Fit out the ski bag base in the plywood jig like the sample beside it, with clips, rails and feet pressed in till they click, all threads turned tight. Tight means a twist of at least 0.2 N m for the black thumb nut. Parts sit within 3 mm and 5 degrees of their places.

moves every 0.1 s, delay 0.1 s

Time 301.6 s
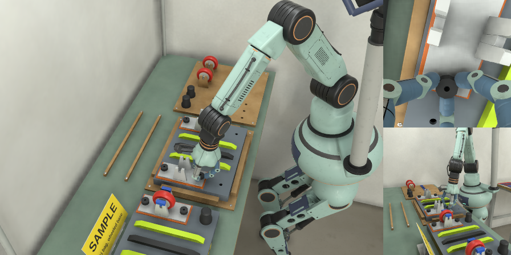C543 R506754469486599504551504586021t500482647i516510647m484509646e567634504

hold
hold
Rt500499500
Rt500499500i501500500m499501501
R500500500501491499500t500498500m498501501
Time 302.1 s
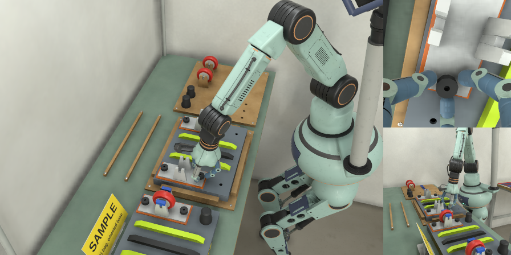C543 R506754469486599504551504586029t500478647i520512647m481511646e567634504

R500500500503475499500
R500500500505460499500
R500500500507450498500
R500500500508445497500
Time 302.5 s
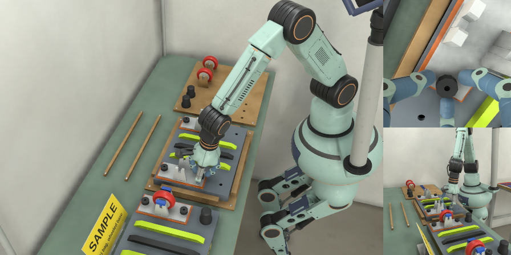C543 R506754469486599503518500598031t500476647i520512647m480512647e567633505

R499500500508443497500
R499500500507443498500
R500500500507442498500
R500500500508444498500
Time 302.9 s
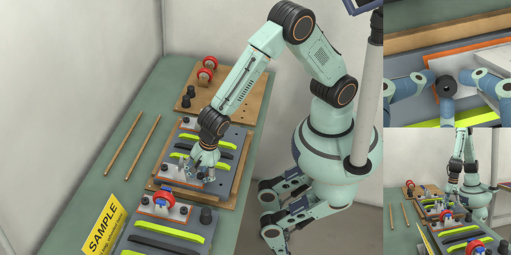C543 R506754469487599503438489578031t500476647i520512647m480512647e567634504

R500500500508443498500
R500500500508442497500
R500500500508443497500
R500500500508443497500
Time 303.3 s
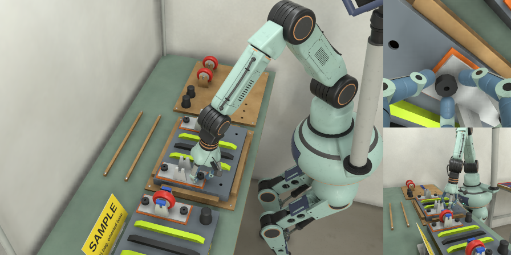C543 R506754469487599503401487503031t500476647i520512647m480512647e567634504

R500500500508442498500
R500500500508442498500
R500500500508443497500
R500500500508444497500
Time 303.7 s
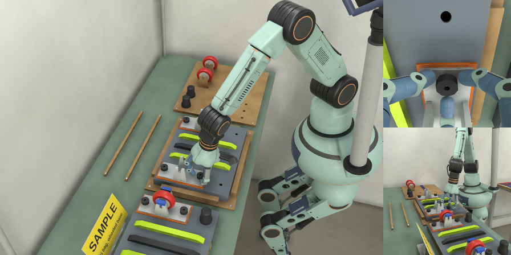C543 R506754469487599504434494425031t500476647i520512647m480512647e567634504

R500500500507442498500
R500500500507443498500
R500500500508444498500
R500500500508443498500
